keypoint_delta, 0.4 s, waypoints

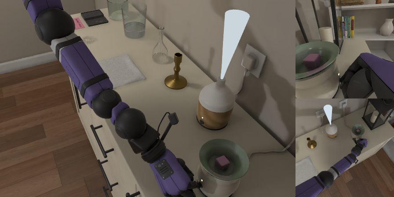R 129 630 364, 62 77 16, 25 0 -97, 0, tips 22 45 80, 18 50 119, 6 37 87, -9 31 78, -20 32 71. Camera 670, 0 67 74, 100 -1 0

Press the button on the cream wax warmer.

R494499496499501501500500501t500500500i500499500m500500500r500500500l500500500
